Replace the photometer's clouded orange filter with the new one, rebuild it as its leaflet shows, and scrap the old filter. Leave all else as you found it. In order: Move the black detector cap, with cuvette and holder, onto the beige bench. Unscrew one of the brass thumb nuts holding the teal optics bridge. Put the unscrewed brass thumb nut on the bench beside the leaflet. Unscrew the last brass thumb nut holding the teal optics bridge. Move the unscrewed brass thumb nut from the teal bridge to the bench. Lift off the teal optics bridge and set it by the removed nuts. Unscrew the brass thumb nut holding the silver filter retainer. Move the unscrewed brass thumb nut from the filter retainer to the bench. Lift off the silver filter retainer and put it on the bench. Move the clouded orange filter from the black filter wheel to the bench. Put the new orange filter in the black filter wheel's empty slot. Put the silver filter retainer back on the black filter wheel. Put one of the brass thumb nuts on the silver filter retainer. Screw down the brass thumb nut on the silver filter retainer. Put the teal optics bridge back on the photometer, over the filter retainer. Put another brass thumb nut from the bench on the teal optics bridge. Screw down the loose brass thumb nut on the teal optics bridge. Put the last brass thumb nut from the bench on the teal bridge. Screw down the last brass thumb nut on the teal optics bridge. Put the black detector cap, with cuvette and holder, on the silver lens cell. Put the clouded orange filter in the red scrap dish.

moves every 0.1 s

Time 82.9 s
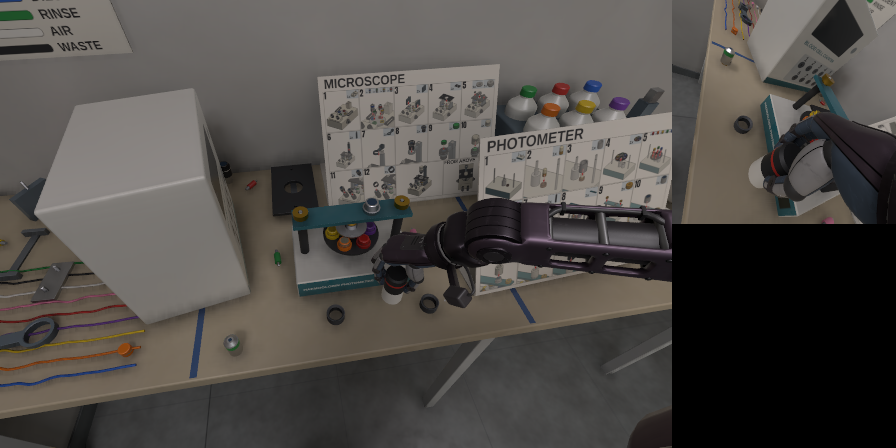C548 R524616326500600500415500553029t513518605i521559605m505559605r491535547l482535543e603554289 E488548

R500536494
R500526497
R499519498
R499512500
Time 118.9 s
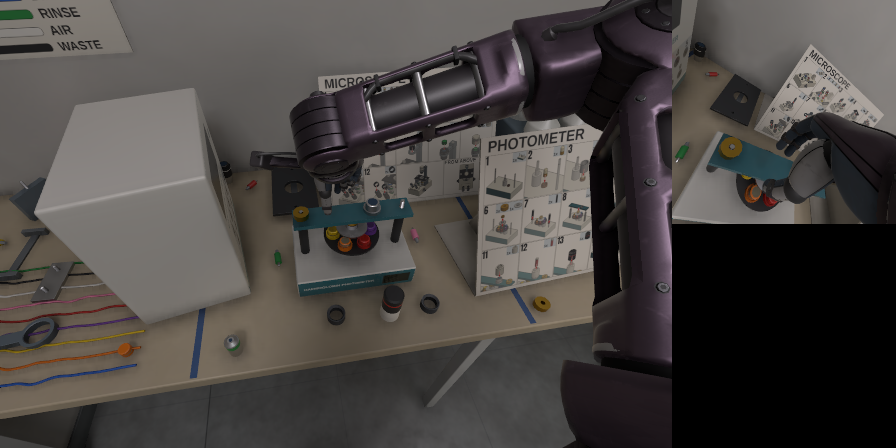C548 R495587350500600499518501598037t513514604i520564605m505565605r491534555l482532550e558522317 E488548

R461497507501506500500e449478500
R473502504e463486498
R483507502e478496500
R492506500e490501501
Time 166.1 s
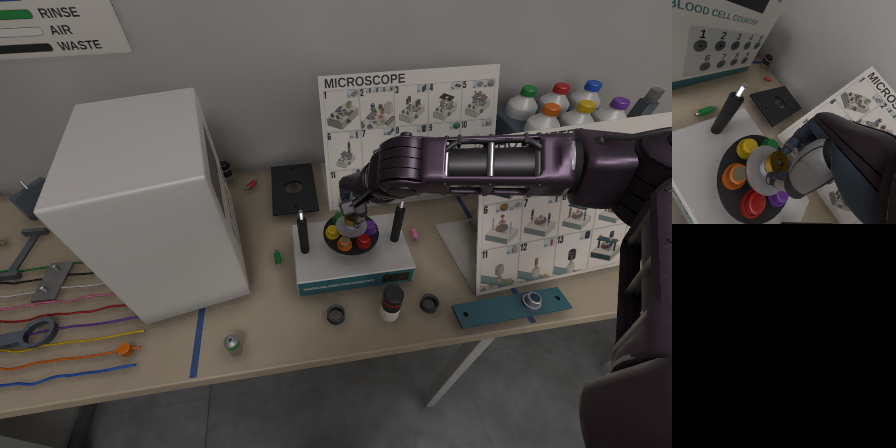C548 R507605356500600500453500588011t514523604i512556605m506537555r492533549l482533544e580548312 E488548

R500499500500489500500
R500499500500488500500
R500499500500488500500m500501499r500501499l500501500
R499499500500488500500
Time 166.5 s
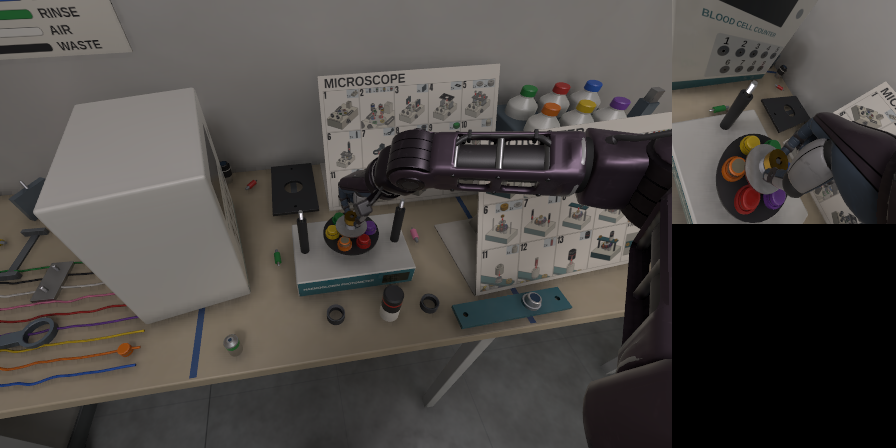C548 R507605356500600500440500580010t518524604i512556605m506537553r492535548l482534543e582548311 E488548

R499499500500489500500
R499499499500489500500t498539478r499501499l500501499
R498499499500490500500
R498499499500494500500
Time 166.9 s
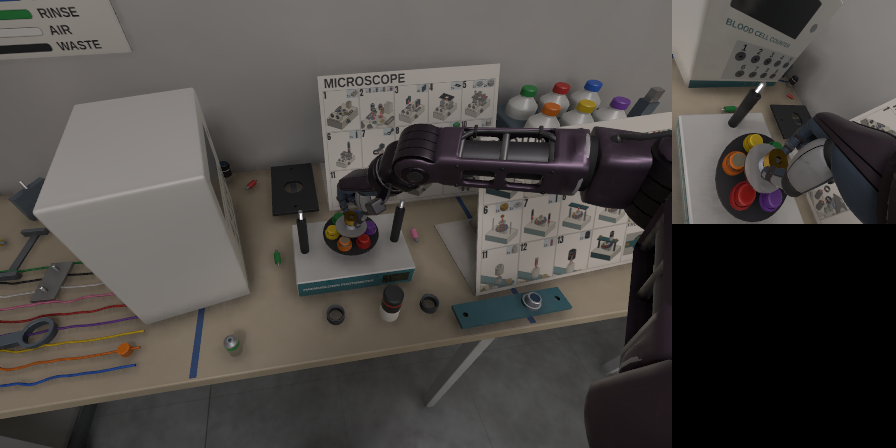C548 R507605356500600500428500569010t521524604i512556605m506538553r491536547l482535543e583548310 E488548

hold
R498499499500499500500t494539479i508460475
hold
hold
R498499499500496500500t493539478i508460474
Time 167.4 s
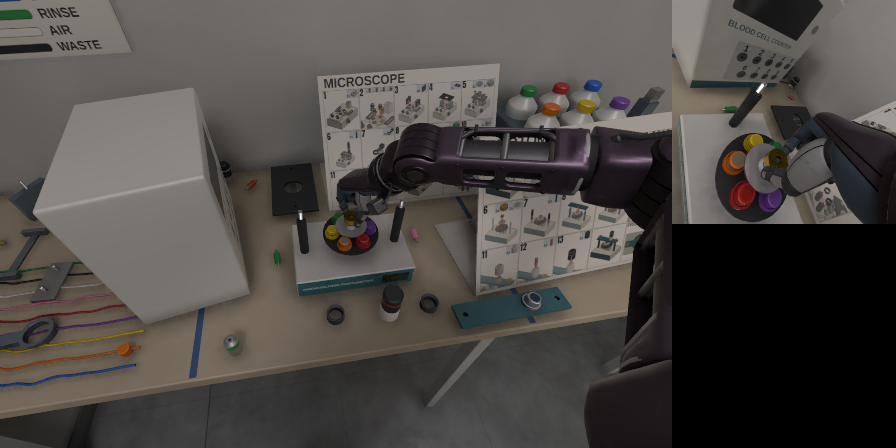C548 R507605356500600500427500569010t521524604i512556605m506538553r491536547l482535542e583548310 E488548

R498499499500492500500
hold
Rt492539478
R498499499500499500500
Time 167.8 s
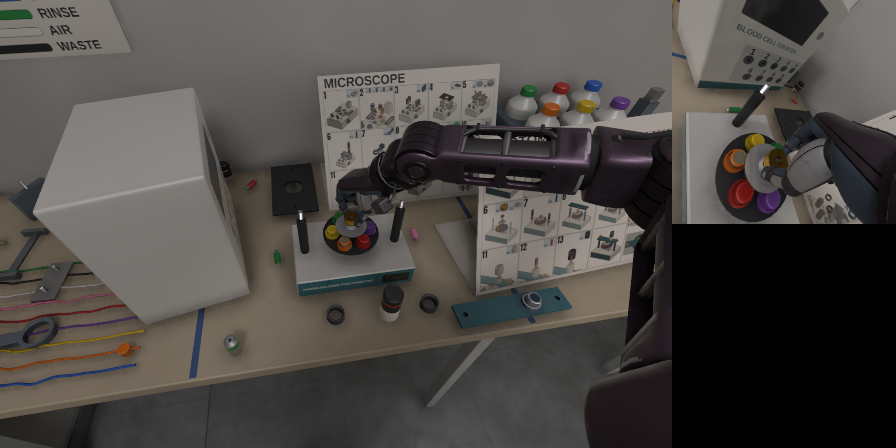C548 R507605356500600500423500564010t520524604i512556605m506538553r491536547l482535542e583548310 E488548

hold
R498499499500498500500t491539478
R498499499500495500500e500497500
R498499499500493500500t491539478i508459473e500497500
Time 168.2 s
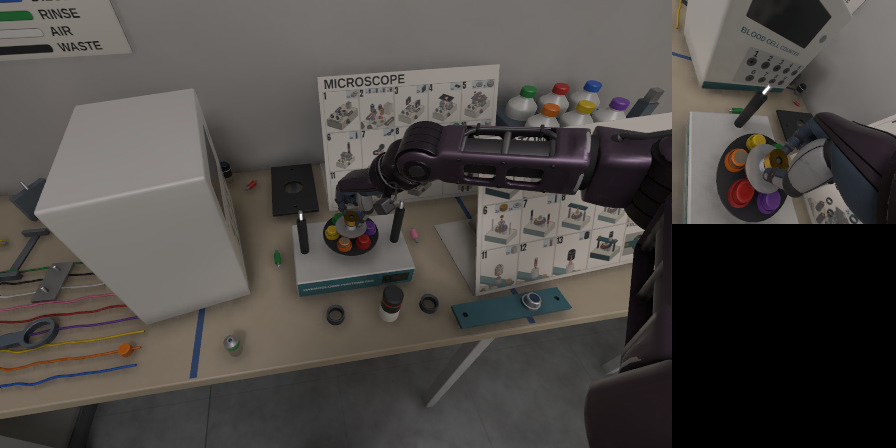C548 R507606356500600500420500561010t516524604i512557605m506538553r491536547l482535542e583548310 E488548

R499499500500494500500
R499499500t496538479i507458473
Rt505536481i505459474
Rt513535483i504461476
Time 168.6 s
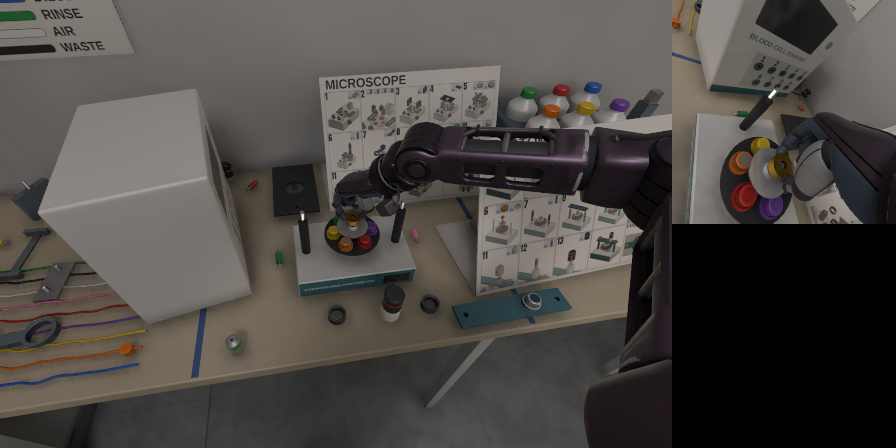C548 R507606355499600500418500557005t497528601i517553604m506538553r491536547l482535542e583548311 E488548

R503498503500500499500t516531486i502466481
R503498503501494499500t516526490i501471486
R502498502501488499500t517522493i501475489
R502499501500485500500t516521493i500477490
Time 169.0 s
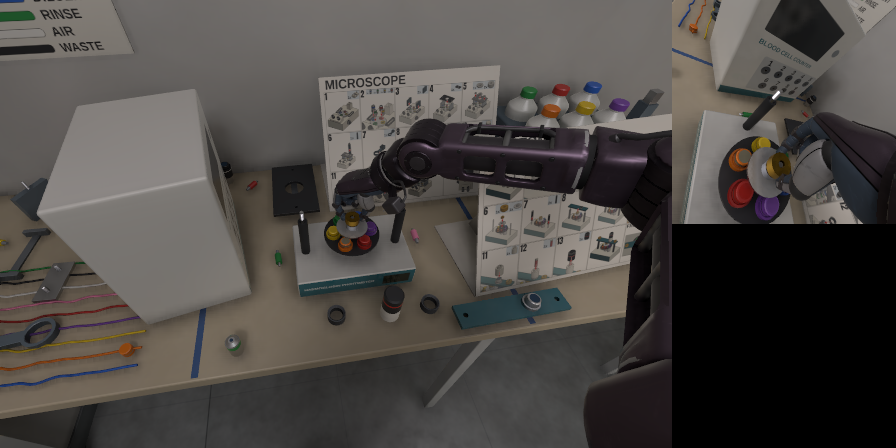C548 R507606356499600500411499546010t504524603i515555605m506538553r491536547l482535542e583548311 E488548

R501499500500485500500t514520494i501478491
R500499499500491499500t510520494i501479492
Rt508518494i498480492
R500499497500499499500
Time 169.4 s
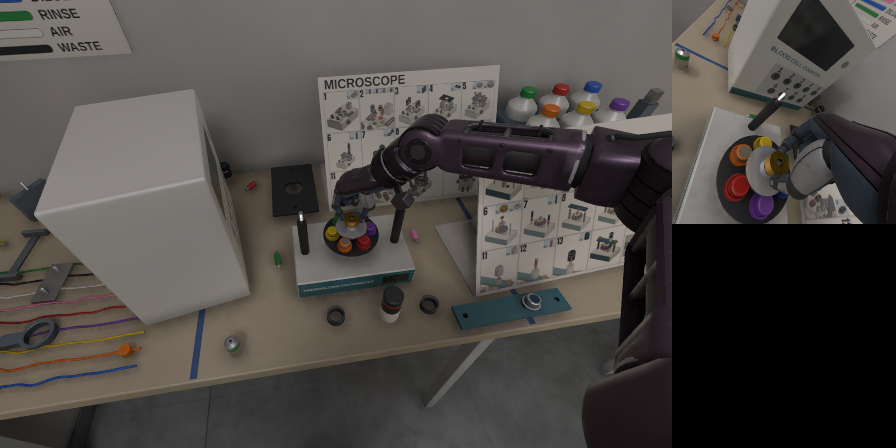C548 R507606356500600500407500536011t508523604i516556605m506538553r491536547l482535542e582549311 E488548

Rt508518495i500481493
Rt509517495
Rt508517496i500484495
Rt506513498i500490498m500499503
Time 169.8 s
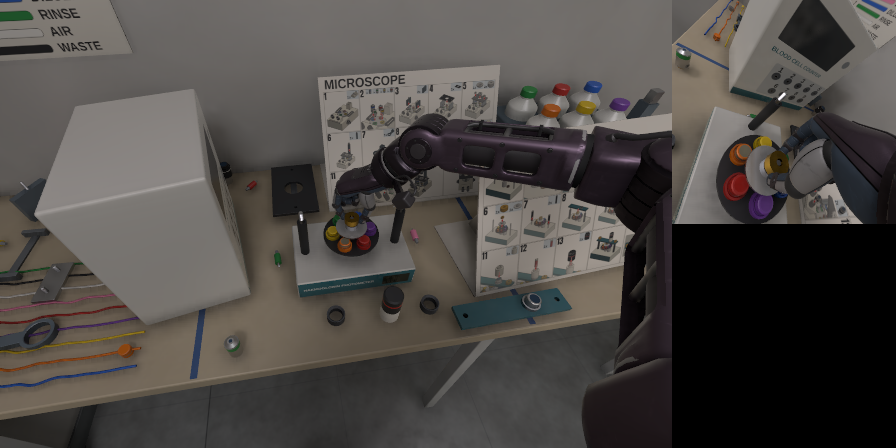C548 R507606356500600500407500536012t512522605i514557605m506538553r491536547l482535542e582549311 E488548

Rt503498502i501502502m499498519r500500501l500500501
Rt501481502i501520502m499513542r500500503l500500502
Rt500473500i503526500m498541547r500499506l501499502
Rt499473497i503519498m500553530r500499504l501497504
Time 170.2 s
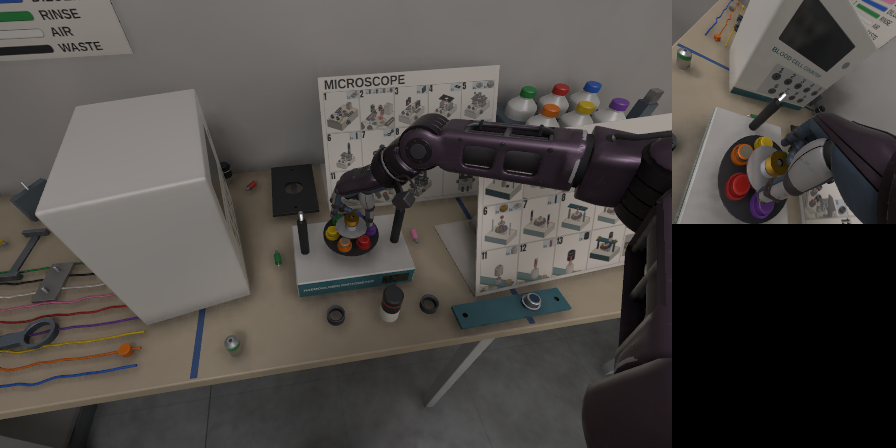C548 R507605356500600500407500536043t513506607i515575608m504548595r491535550l482535544e582549311 E488548

Rt500483497i505514497m501542511l501498505
Rm502540505r500500502
Rm501513499
Rm500502500r500500502l500500501
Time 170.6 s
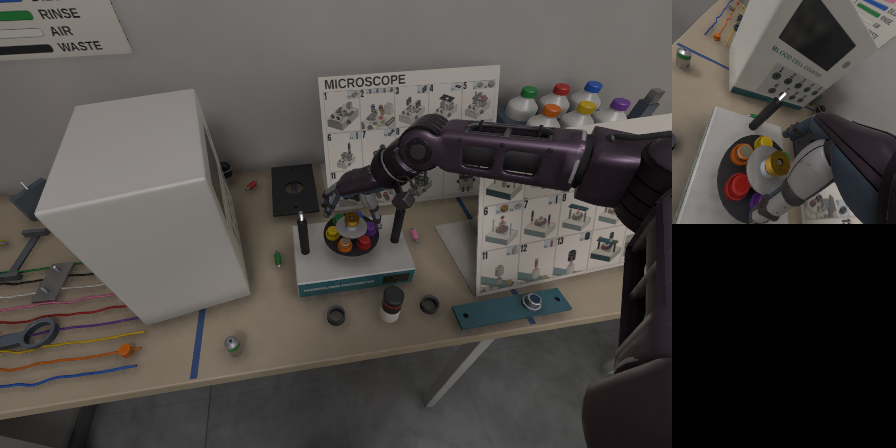C548 R507606355500600500407500536081t513490603i520587605m506592605r491535554l482533549e582549311 E488548

Rm500498500l500500501
Rm500498500
Rt499514502i500490501m500489500r500499501
R499500499500501500500t499517502i500488501m500487500
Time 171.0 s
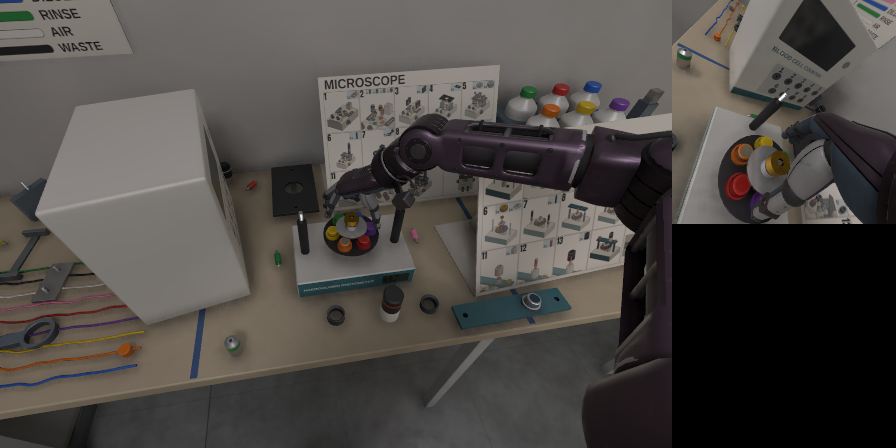C548 R507606356500600500407500536073t513497605i520581606m505584606r491534555l482533550e582549311 E488548

R499500499500508500500t500514501i500489500m500489500
R500500499500523500500t500509500i500492499m500488500
R500499499500534500500t500509500i500491500m500488500
R499499499500538500500t500505500i500489500m500488500
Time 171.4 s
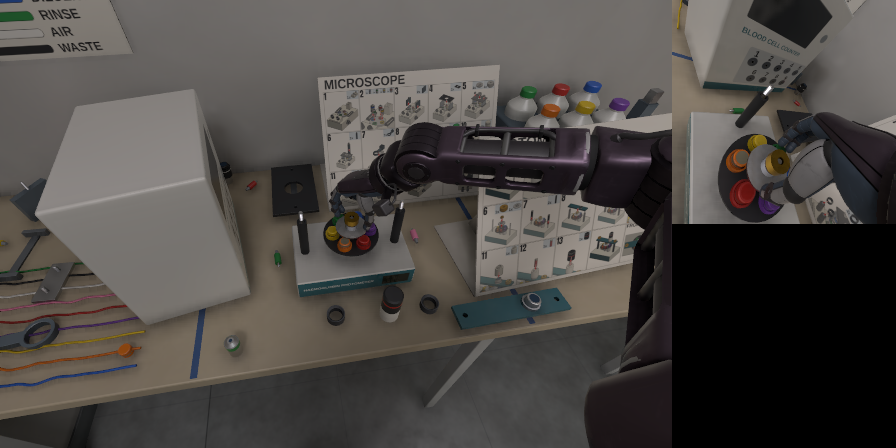C548 R507606356500600500426500567045t513511605i520569606m505569606r491534555l482533550e583548310 E488548

R498499500500534500500t500503500i500495500m500495500e496497503
R498498500501519500500t500503500i500495500m500495500
R499499499501506500500
Rt500501500i500499500m500499500
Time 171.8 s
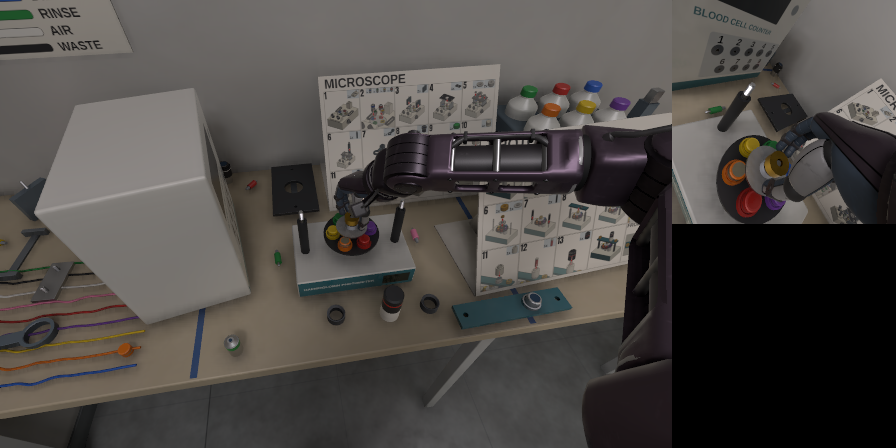C548 R507605356500600501444500583036t513514605i520562606m505562606r491534555l482533550e581547311 E488548

Rt500505499i500497499m500497499
Rt500503500i500499500m500499500
hold
R501499495i500501500m500501500
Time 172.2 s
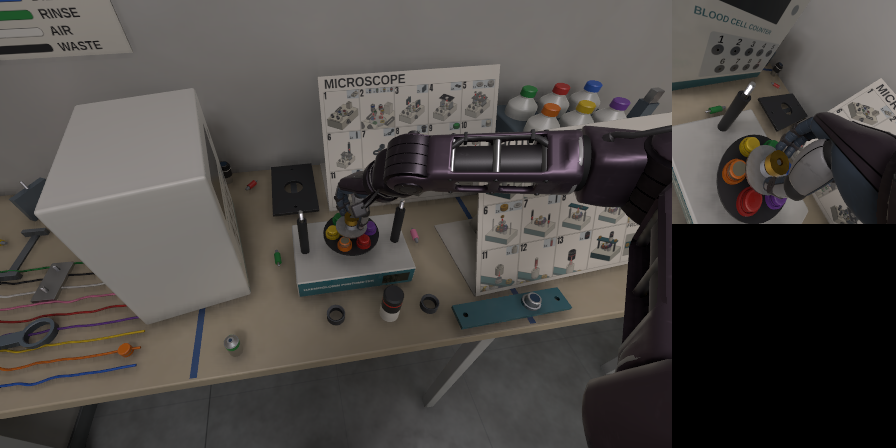C548 R507605356500600500444500583032t513517605i520561606m505561605r491534555l482533550e581547311 E488548

R503499489
R495499485
R483500485
R479500493499500500500m500494499
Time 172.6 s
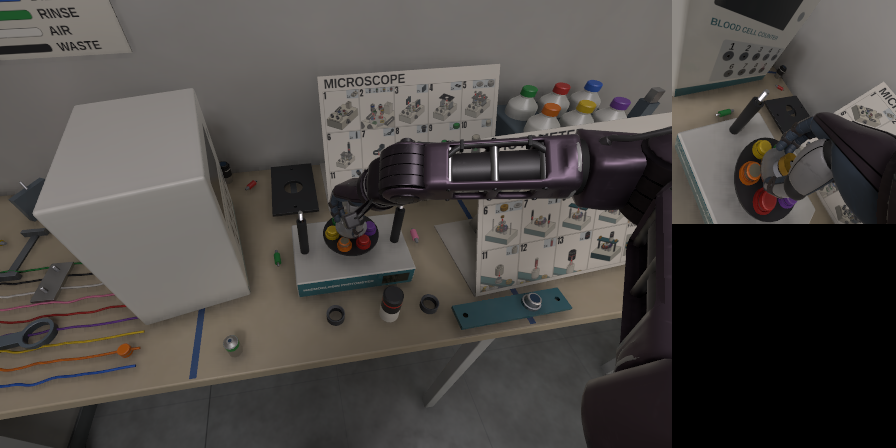C548 R505605351500600501444499583035t513517605i520563605m505567606r491534555l482533550e581547311 E488548

R484499506m500494499
R496500518m500499500
R507500525
R517499522e506497496
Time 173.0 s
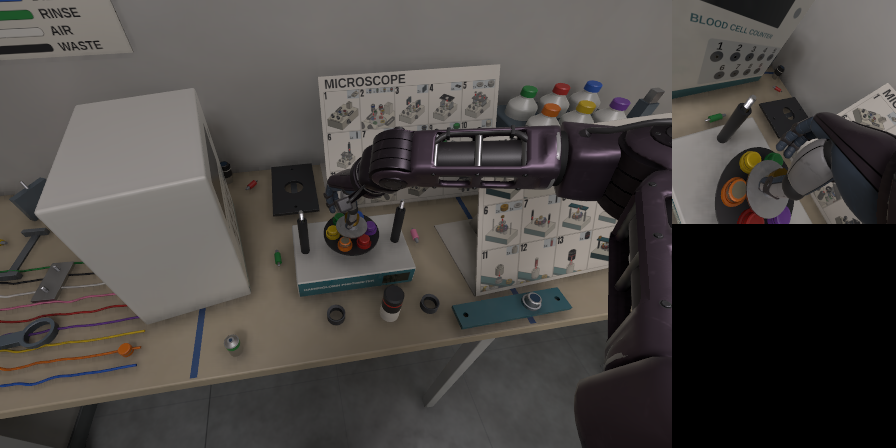C548 R503605359500600499444500583037t520512605i520562605m505562605r491534555l482533550e578547314 E488548

R523499517t496503499e511497493
R523500508t492507499e515497490
R515500495t493512498e514498490
R502500481t496504499e510501493
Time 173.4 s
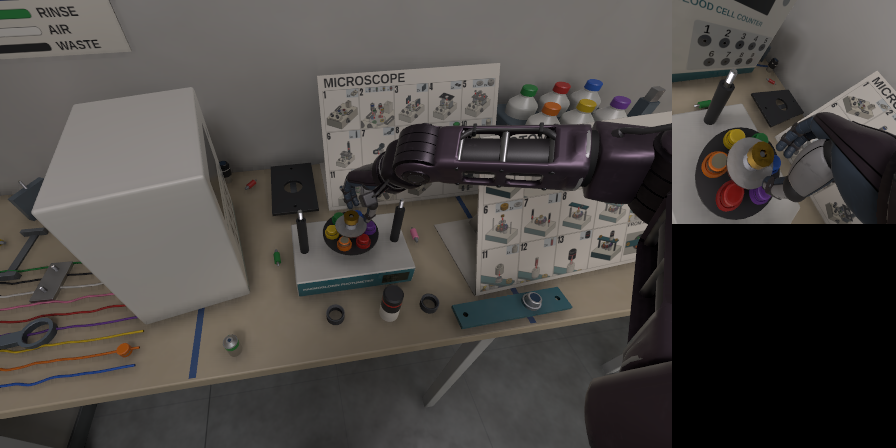C548 R511605359500600500445500583032t514518604i520562605m505562605r491534555l482533550e582545310 E488548

R490498473t498501500
R482499475t499499501
R477500482
R479500493i500496500
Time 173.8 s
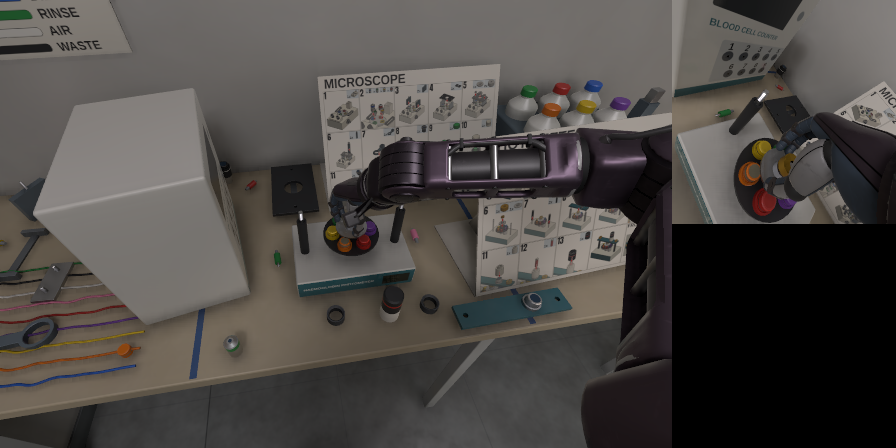C548 R505605351500600500445500583035t512517605i520563605m505566606r491534555l482533550e581547311 E488548

R484499505i500499500m501495499
R496500518m500499500
R507500525
R517499522
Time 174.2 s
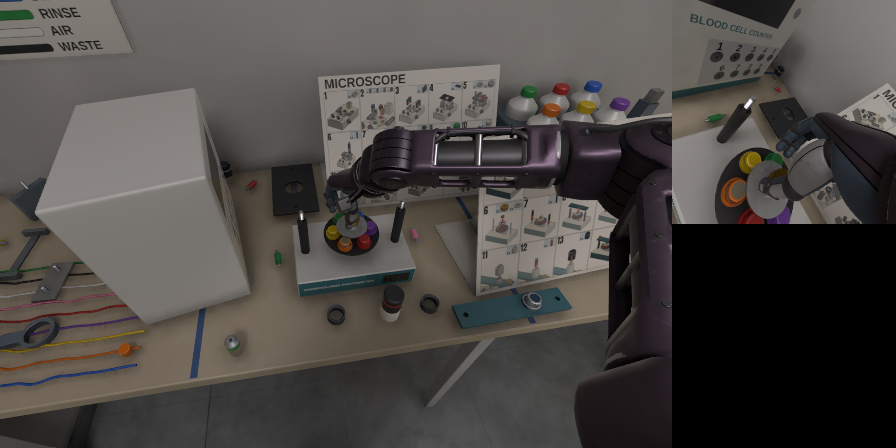C548 R503605359500600499444500583037t520512605i520562605m505562605r491534555l482533550e578547314 E488548

R523499517t496503499
R523500508t493507499
R516500495t493513499e514497490
R502500481t497504499
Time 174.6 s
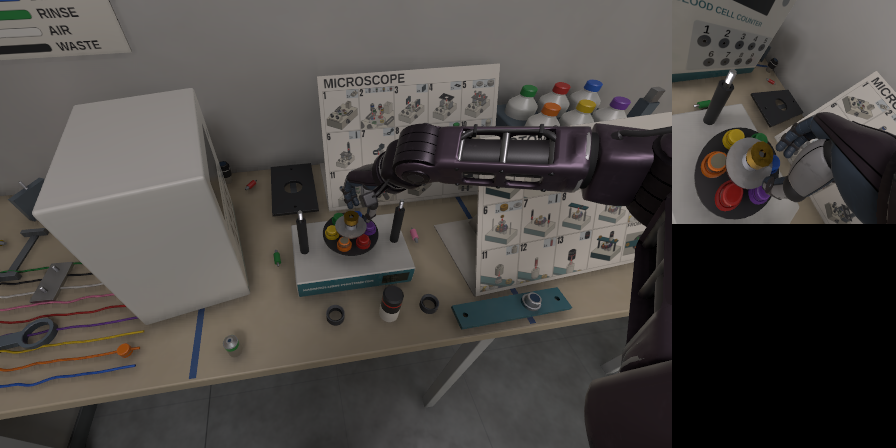C548 R511605360500600500445500583033t514516604i520562605m505562605r491534555l482533550e582546310 E488548

R490498473t498501500
R482499475t500499500
R477500482
R478500492i500496499
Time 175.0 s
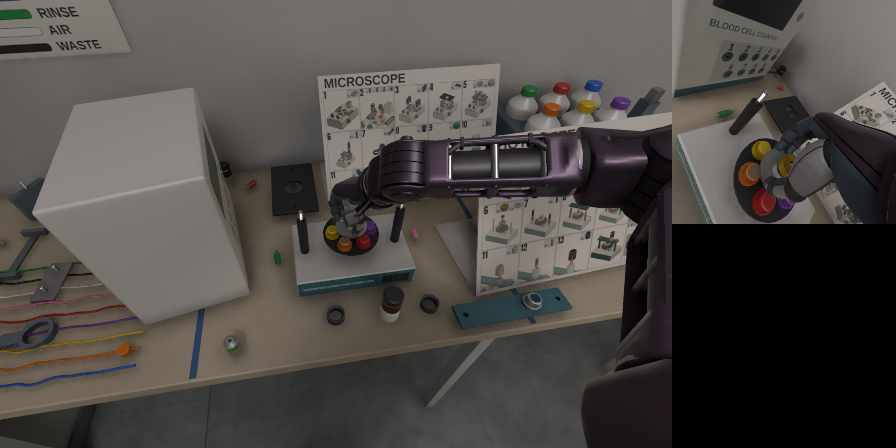C548 R503605351500600500445500583033t513517604i520562605m505564606r491534555l482533550e581546311 E488548

R484500506i500499500m501495499
R496500518
R508500525m500499500
R517499522m500501500e506497496
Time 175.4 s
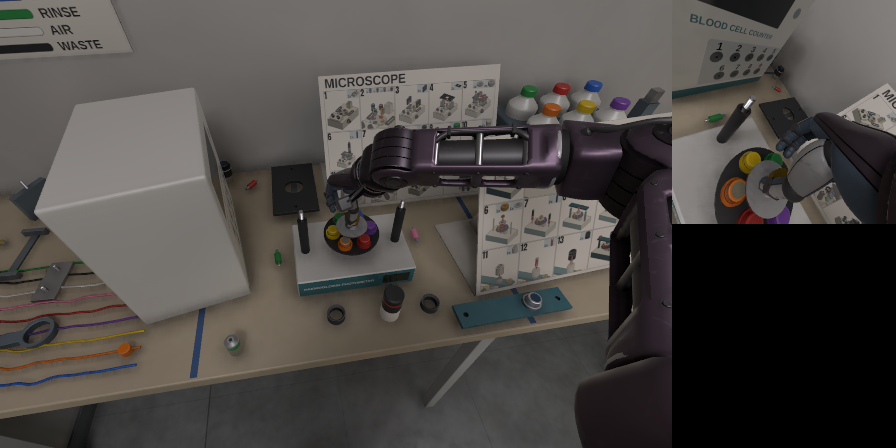C548 R503605359500600499444500583037t521512605i520562605m506561605r491534555l482533550e578547314 E488548

R523499517m500501500e511497493
R523500507t490507500e515497490
R516500495t490513499e514499490
R502500481t497505500
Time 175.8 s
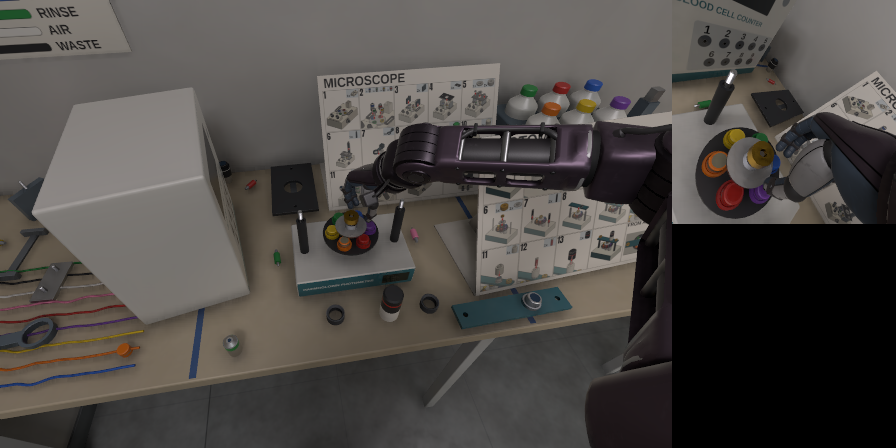C548 R511605359500600500445500583032t512518604i520562605m506562605r491534555l482533550e582545310 E488548

R490498473t499501500
R481499475t501499500
R476500482
R478500493t501499500i500496499m500495499
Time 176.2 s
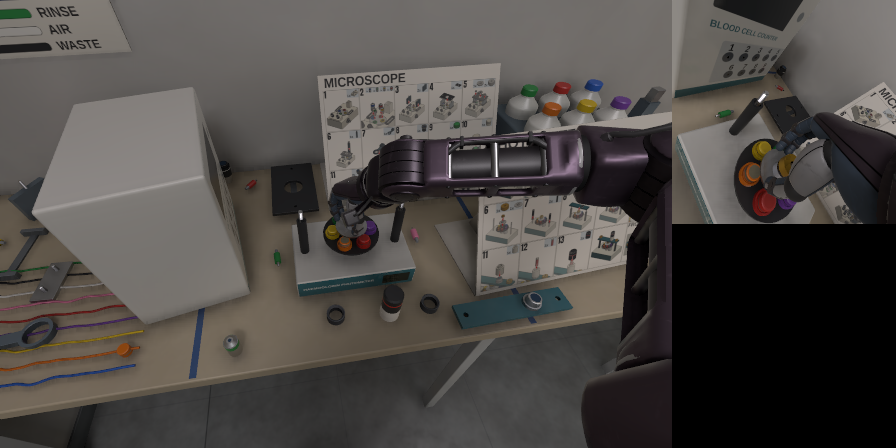C548 R503604351500600500445500583033t512517604i520562605m505564605r491534555l482533550e581546311 E488548

R485499506i500499500m500495499
R497500518m500499500
R508500524
R517500522
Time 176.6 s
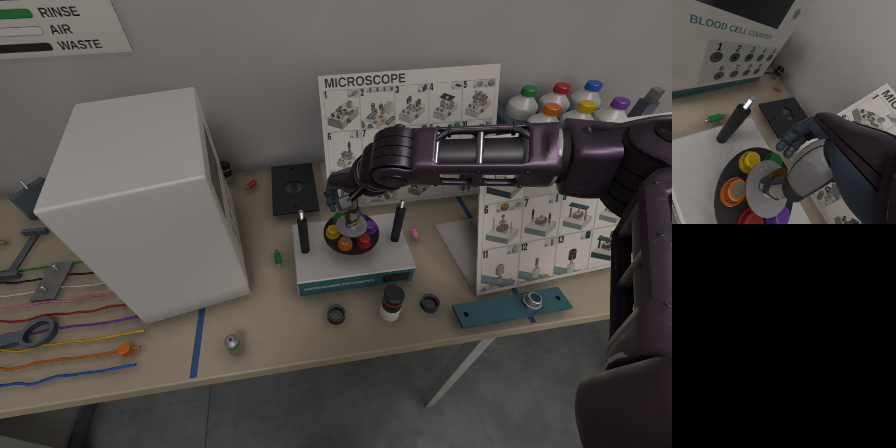C548 R503604358500600499444500583037t520512605i520562605m505562605r491534555l482533550e578546314 E488548

R523499517t495503500
R523500507t489508500e515497490
R515500495t491513499
R501500481t498504499
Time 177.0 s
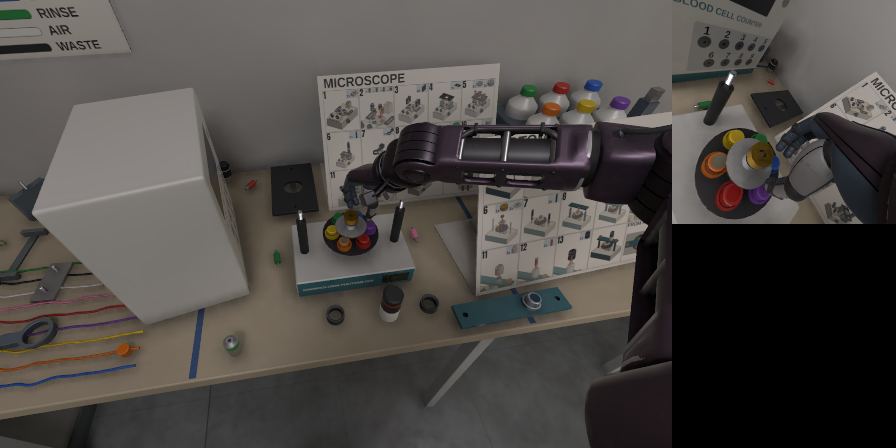C548 R511605360500600500445500583032t512517605i520562605m505562605r491534555l482533550e582546310 E488548

R490499474
R487499485t501498500
R488500500
R493500505
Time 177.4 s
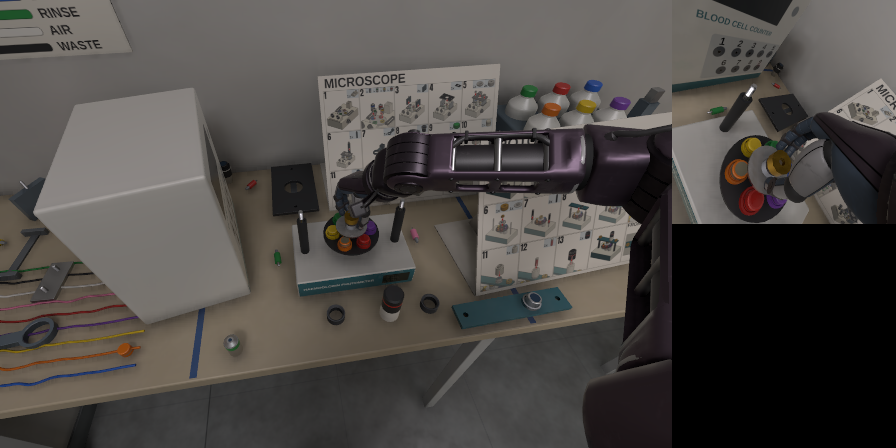C548 R507605355500600500445500583033t512517604i520563606m505562605r491534555l482533550e582546311 E488548

R497499502
hold
hold
R503500494
R505500488
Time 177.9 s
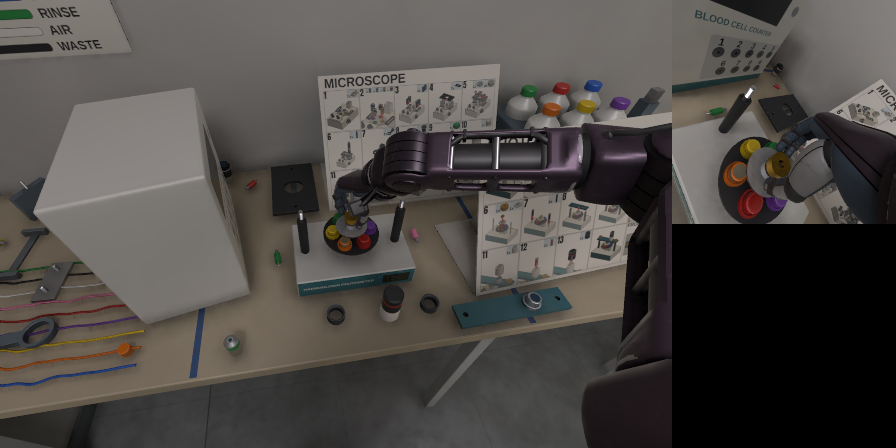C548 R507605355500600500444500583033t512517604i520562605m505562605r491534555l482533550e582546311 E488548

R495500485
R483500487
R480500496m500494499
R486500508m500495499
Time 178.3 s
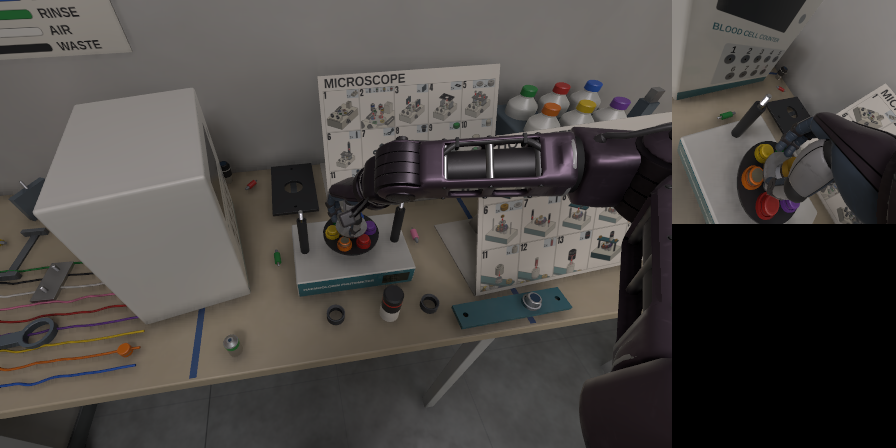C548 R503605351500600500444500583034t512517604i520562605m505564606r491534555l482533550e579547313 E488548

R498500520m500499500e493495504
R509499525e500497500
R518498521e508498495
R524499515t494505500
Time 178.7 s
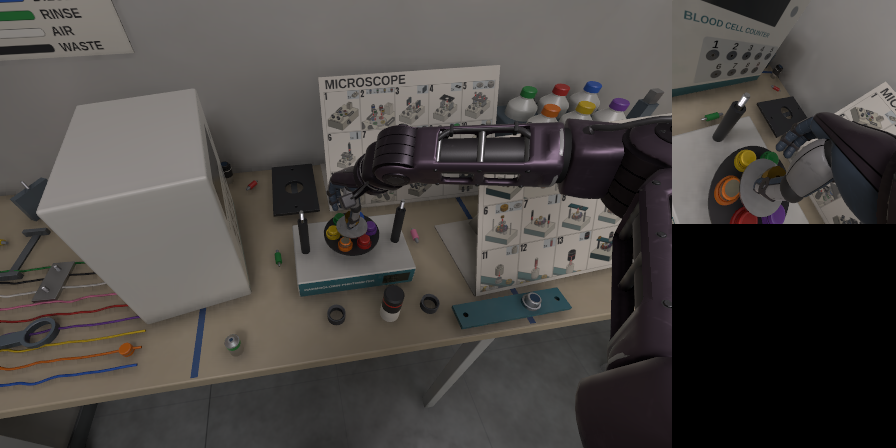C548 R505605360500600499444501583041t523508605i520562605m505562605r491534555l482533550e579546314 E488548

R522500505t490510500
R512501491t493511499
R499500478t498503500
R488498473t501500500
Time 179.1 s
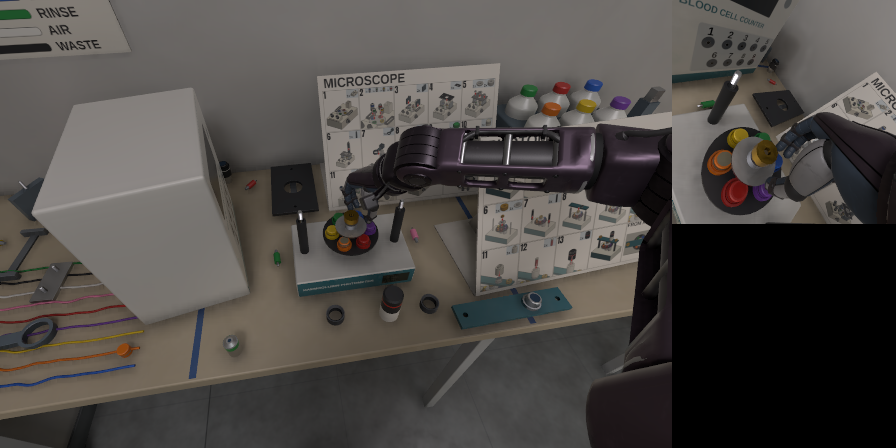C548 R510605357500600500444500583031t511518604i520562605m505562605r491534555l482533550e583546310 E488548

R481499477t501499500
R477500484t501499500
R479500495
R486499508m500496499
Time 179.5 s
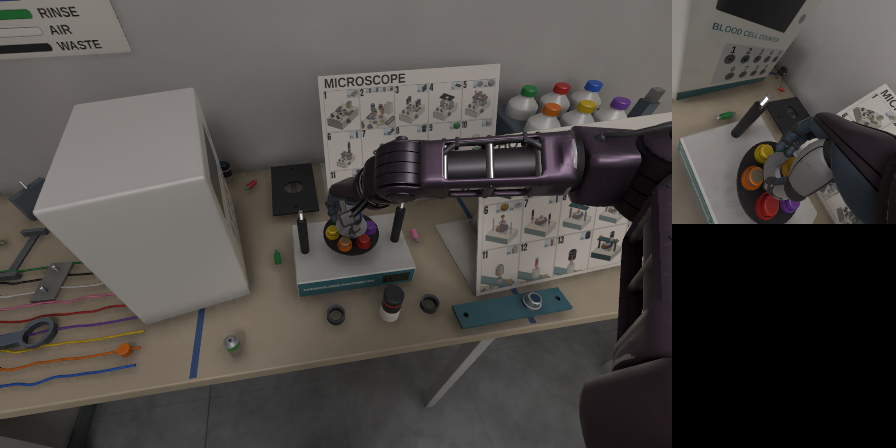C548 R502604351500600500445500583033t512517605i520562605m505563606r491534555l482533550e579547313 E488548

R498499520m500499500
R510500525e500498500
R518500521e508497495
R524500515e514498491
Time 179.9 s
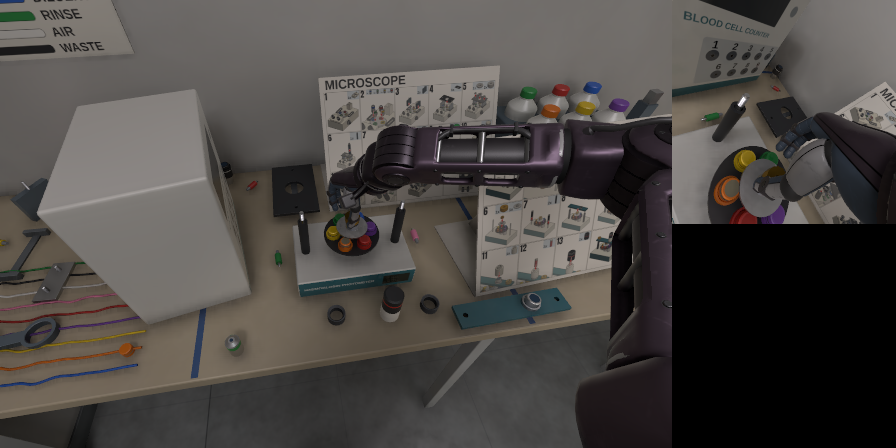C548 R505605360500600499444500583041t523508605i520562605m505562605r491534555l482533550e579546314 E488548

R522500505t489510500
R513500492t492512499
R499500479t498503500
R488498473
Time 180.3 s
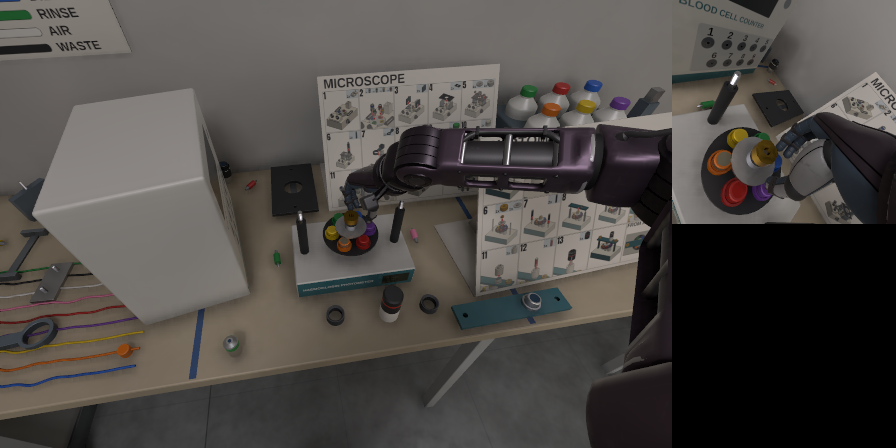C548 R511605358500600500445500583031t512518605i520562605m505562605r491534555l482533550e583546309 E488548

R481499477t501499500
R476500483t501499500
R479500495m501495499
R486499508
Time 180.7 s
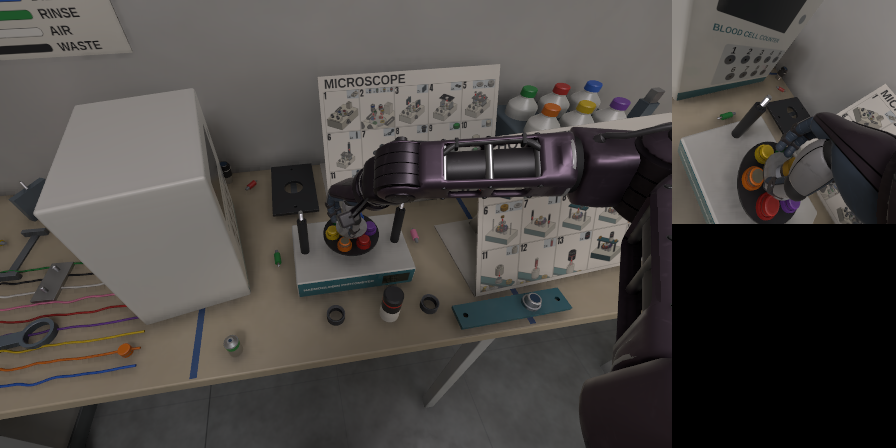C548 R502605351500600500445500583033t512517605i520562605m505562606r491534555l482533550e579547313 E488548

R499499520
R510500525e499495500
R518500521e506497496
R523499515e513501492
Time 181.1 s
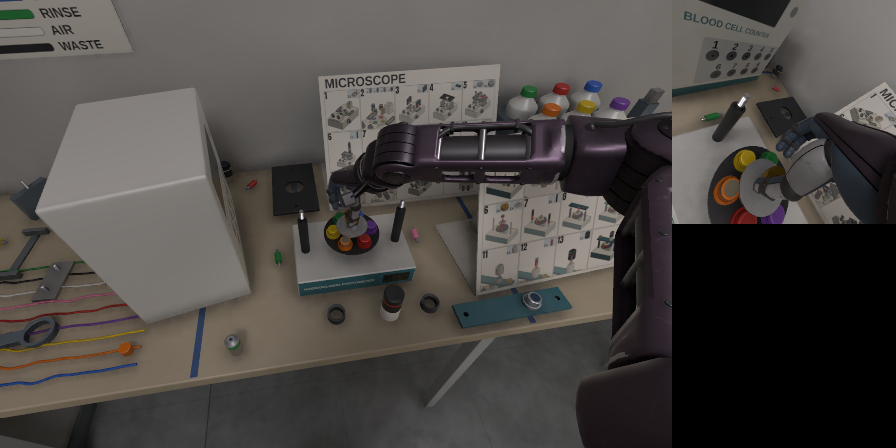C548 R504604359500600499444500583039t522511605i520562605m506562605r491534555l482533550e579546314 E488548

R522500505t490510499e515500490
R513501492t493512499
R499500479t498503500
R488498473
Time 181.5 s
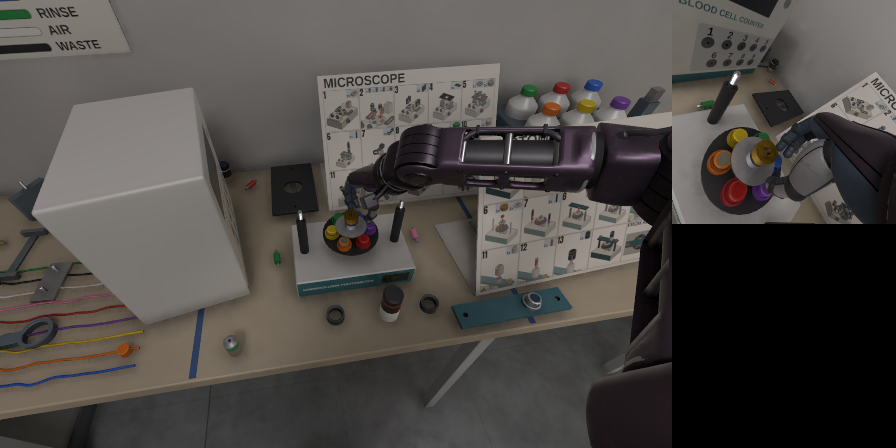C548 R510604357500600500445500583031t511518604i520562605m506562605r491534555l482533550e583546310 E488548

R480499476t501498500
R476500483
R480500495
R487499508m500496499
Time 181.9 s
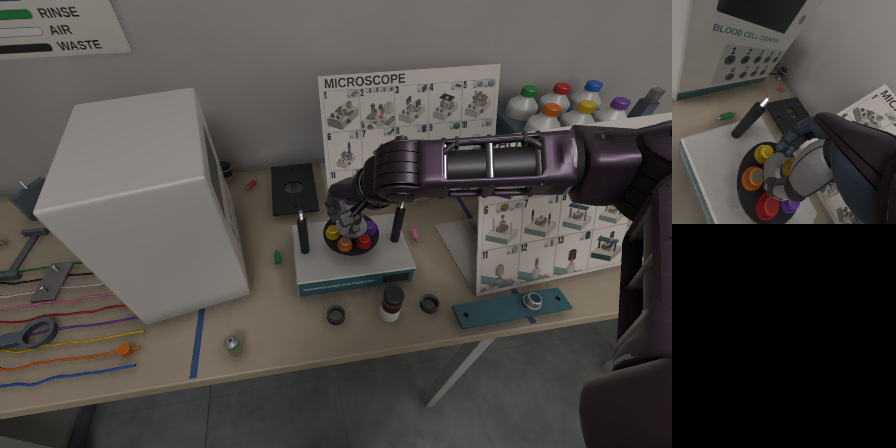C548 R502604351500600500445500583033t512517604i520562605m506562605r491534555l482533550e579546313 E488548

R498499520m500499500
R509500525
R518500521m500501500
R524499515e512496492
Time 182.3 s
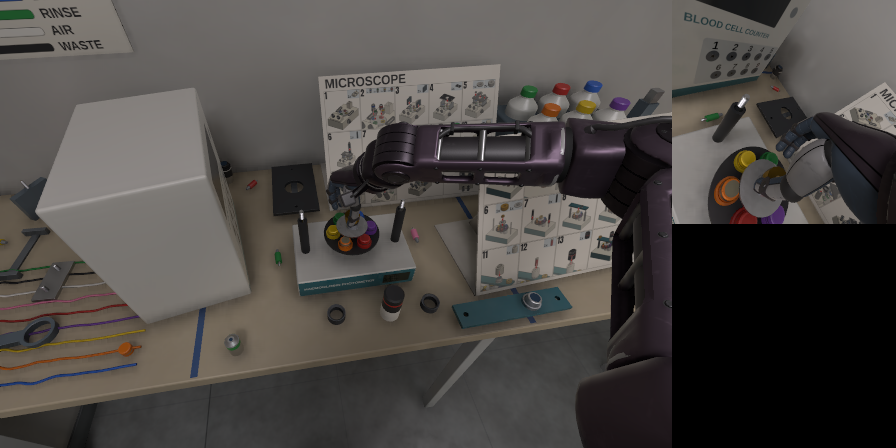C548 R505604360500600499444500583041t522508605i520562605m506561605r491534555l482533550e579546314 E488548

R522500505t492510500e515498490
R513501492t493512499e513501491
R500500479t498503500e508499494
R489498475e503499498
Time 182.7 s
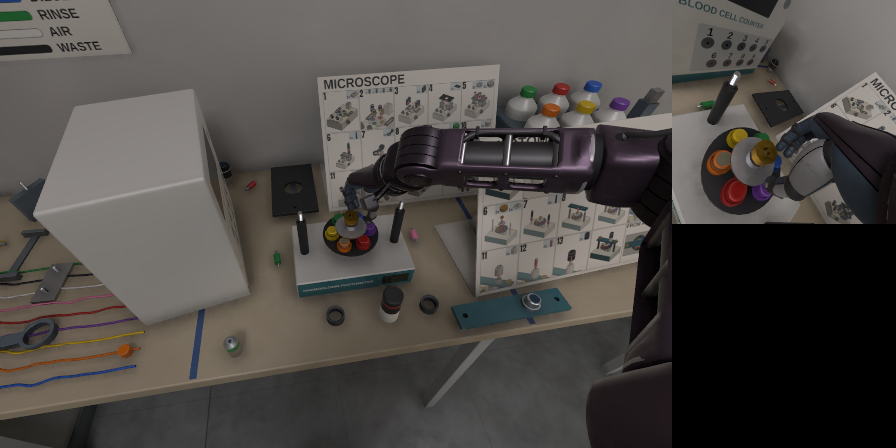C548 R510605357500600500445500583031t512518604i520562605m506562605r491534555l482533550e583546310 E488548

R487499488t501498500
R489500502
R494499504
R497499502
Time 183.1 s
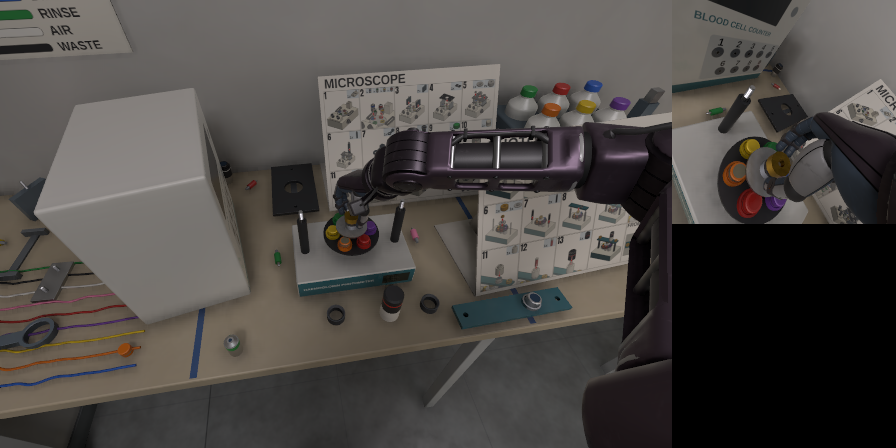C548 R507604355500600500445500583033t513517604i520562605m505562605r491534555l482533550e581546311 E488548

hold
hold
R503500493
R505500487
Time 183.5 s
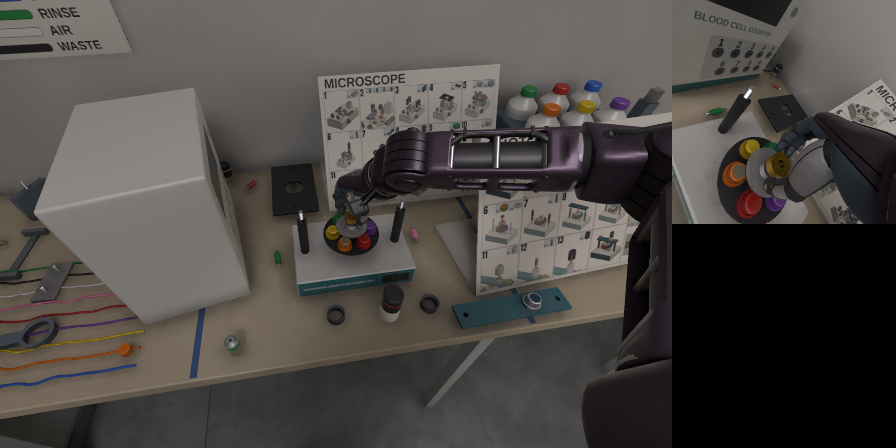C548 R507604355500600500444500583033t513516604i520562605m505562605r491534555l482533550e582546311 E488548

R495500485
R483500487
R480500496m500493499
R486500508
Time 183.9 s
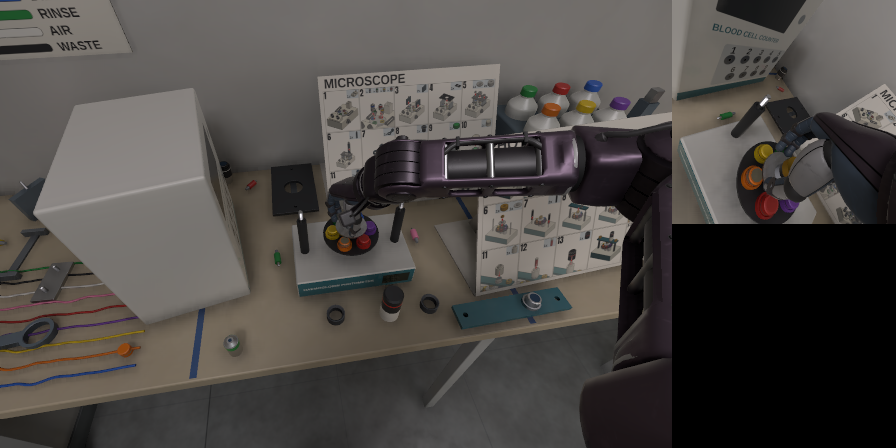C548 R502604351500600500445500583033t513517604i520562605m505563605r491534555l482533550e579546313 E488548

R498500520m500499500
R509499525
R518499521e508498495
R524499515t494504500e512497492
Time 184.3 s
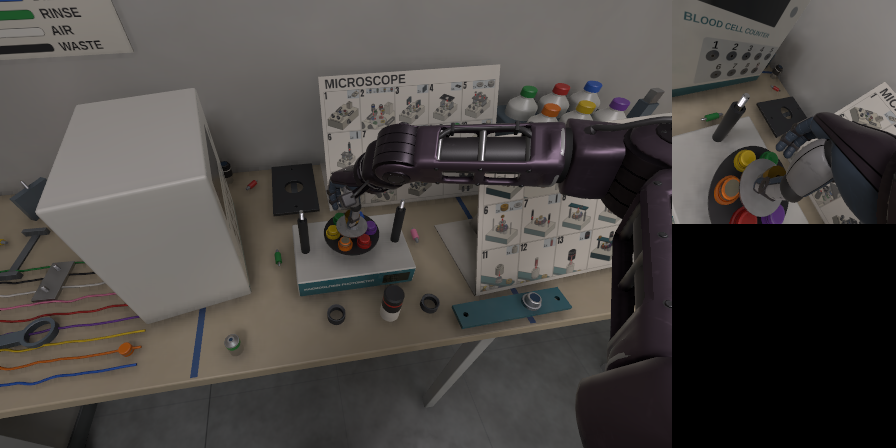C548 R504604359500600499444501583038t521511605i520562605m505561605r491534555l482533550e579546314 E488548

R522499505t490510500
R512500491t493511499
R499500478t498503500
R488499473t500500499
